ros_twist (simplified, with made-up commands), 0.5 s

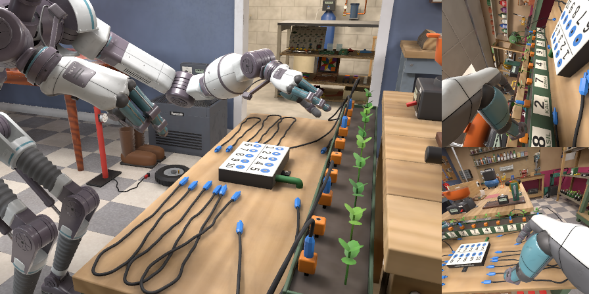R 703 -293 195, 17 62 -77, 97 -25 1, 50, tips 22 10 154, 21 106 154, 9 55 93. L 959 173 123, 82 2 -57, -31 86 -41, 53, tips 23 -9 153, 21 -110 154, 9 -54 93. Base. Camera 1084 -857 409, -35 86 -37, 93 37 0

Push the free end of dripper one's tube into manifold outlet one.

right_twist: {linear: {x: 0.000, y: 0.000, z: 0.000}, angular: {x: 0.00, y: 0.00, z: 0.00}}
right_gripper: {position: 0.050}
right_thumb: {thumb_x: 0.000, thumb_y: 0.000, thumb_z: 0.000}
right_index: {index_x: 0.000, index_y: 0.000, index_z: 0.000}
right_middle: {middle_x: 0.000, middle_y: 0.000, middle_z: 0.000}
left_twist: {linear: {x: -0.011, y: 0.012, z: -0.023}, angular: {x: -0.46, y: 0.43, z: 0.29}}
left_gripper: {position: 0.071}
left_thumb: {thumb_x: -0.004, thumb_y: 0.020, thumb_z: 0.001}
left_index: {index_x: 0.000, index_y: -0.016, index_z: 0.000}
left_middle: {middle_x: 0.000, middle_y: 0.000, middle_z: 0.000}
cmd_vel: {linear: {x: 0.000, y: 0.000}, angular: {z: 0.000}}
